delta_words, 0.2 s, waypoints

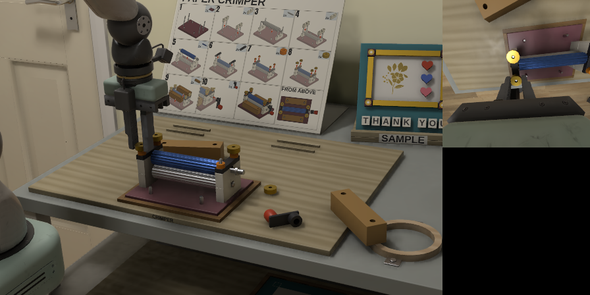R -172 500 1257, 0 100 0, 87 0 -49, 22. Camera 611, -2 38 92, 100 5 0

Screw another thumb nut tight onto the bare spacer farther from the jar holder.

R right 1 away 1 cw 1 close 4
